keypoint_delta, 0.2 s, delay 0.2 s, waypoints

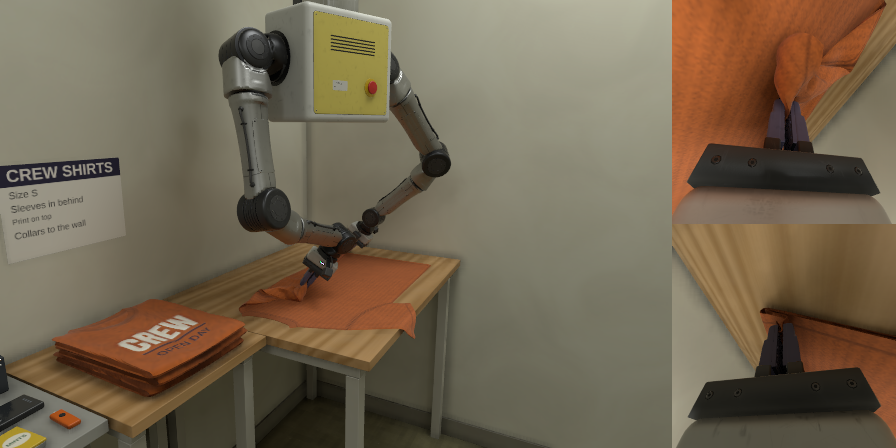R 53 489 1796, -55 79 28, 70 61 -36, 4. L -89 475 1343, -60 80 2, -80 -60 2, 5. Base. Camera 1302, 0 21 98, 100 -1 0

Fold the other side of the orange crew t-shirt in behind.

R502505498500499500493494504 L503509502500501496492496497 B500500500
